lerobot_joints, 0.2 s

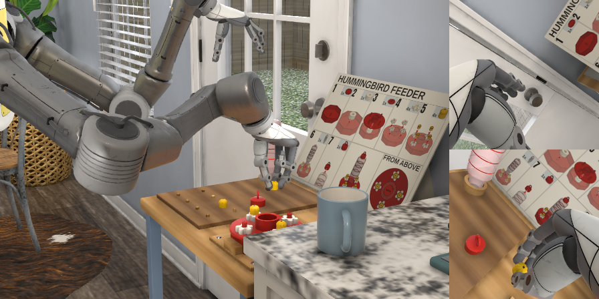R joints 42 54 -45 110 51 -63 27, 669 -218 87, 0 0 -100, 85 52 0, 10, tips 16 37 134, 25 63 135, 6 63 135, -11 46 61. L joints 54 1 -1 105 -16 -111 -2, 698 212 312, 18 26 -95, -98 3 -18, 104, tips 9 10 133, 25 -112 135, 6 -113 135, -11 -113 131. Torso joints 725. Base. Camera 280 -1519 508, 21 95 -25, 98 -22 -1
{"right_j1.pos": 42.3, "right_j2.pos": 53.5, "right_j3.pos": -45.4, "right_j4.pos": 110.3, "right_j5.pos": 51.5, "right_j6.pos": -63.1, "right_j7.pos": 26.8, "right_grip.pos": 10, "right_thumb_x.pos": 16.4, "right_thumb_y.pos": 36.9, "right_thumb_z.pos": 133.5, "right_index_x.pos": 25.4, "right_index_y.pos": 63.2, "right_index_z.pos": 135.2, "right_middle_x.pos": 6.2, "right_middle_y.pos": 62.8, "right_middle_z.pos": 134.9, "right_ring_x.pos": -11.0, "right_ring_y.pos": 45.5, "right_ring_z.pos": 60.7, "left_j1.pos": 54.1, "left_j2.pos": 1.3, "left_j3.pos": -0.7, "left_j4.pos": 105.4, "left_j5.pos": -16.4, "left_j6.pos": -111.2, "left_j7.pos": -1.5, "left_grip.pos": 100, "left_thumb_x.pos": 8.8, "left_thumb_y.pos": 9.9, "left_thumb_z.pos": 133.1, "left_index_x.pos": 24.9, "left_index_y.pos": -112.5, "left_index_z.pos": 134.8, "left_middle_x.pos": 6.5, "left_middle_y.pos": -112.5, "left_middle_z.pos": 135.3, "left_ring_x.pos": -11.4, "left_ring_y.pos": -113.2, "left_ring_z.pos": 131.3, "t1.pos": 725.3, "forward.pos": 0.0, "left.pos": 0.0, "turn_left.pos": 0.0}

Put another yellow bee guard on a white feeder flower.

{"right_j1.pos": 41.8, "right_j2.pos": 60.2, "right_j3.pos": -43.6, "right_j4.pos": 107.0, "right_j5.pos": 66.3, "right_j6.pos": -57.1, "right_j7.pos": 8.6, "right_grip.pos": 0, "right_thumb_x.pos": 16.4, "right_thumb_y.pos": 46.2, "right_thumb_z.pos": 130.5, "right_index_x.pos": 24.3, "right_index_y.pos": 57.4, "right_index_z.pos": 133.4, "right_middle_x.pos": 6.1, "right_middle_y.pos": 59.2, "right_middle_z.pos": 133.0, "right_ring_x.pos": -11.0, "right_ring_y.pos": 47.1, "right_ring_z.pos": 60.2, "left_j1.pos": 54.1, "left_j2.pos": 1.3, "left_j3.pos": -0.7, "left_j4.pos": 105.3, "left_j5.pos": -16.4, "left_j6.pos": -111.2, "left_j7.pos": -1.5, "left_grip.pos": 100, "left_thumb_x.pos": 8.8, "left_thumb_y.pos": 9.9, "left_thumb_z.pos": 133.1, "left_index_x.pos": 24.9, "left_index_y.pos": -112.5, "left_index_z.pos": 134.8, "left_middle_x.pos": 6.5, "left_middle_y.pos": -112.5, "left_middle_z.pos": 135.3, "left_ring_x.pos": -11.4, "left_ring_y.pos": -113.2, "left_ring_z.pos": 131.3, "t1.pos": 725.3, "forward.pos": 0.0, "left.pos": 0.0, "turn_left.pos": 0.0}
